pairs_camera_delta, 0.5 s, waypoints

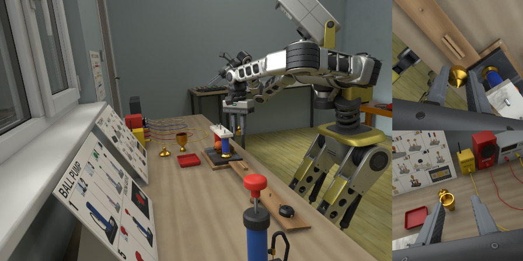R 73 -234 1460, -80 60 8, -9 -25 96, 40. L 165 2 1111, 8 97 25, -74 -11 66, 25. Base. Camera 463, -8 -96 -25

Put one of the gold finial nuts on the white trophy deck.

R: position x=+0 y=+0 z=+0 rotation rx=+0.0 ry=-0.1 rz=+0.0 | L: position x=-30 y=-30 z=+88 rotation rx=+0.6 ry=+1.1 rz=+0.4 grip=-24 | base forward=+0 left=+0 turn_left=+0.0
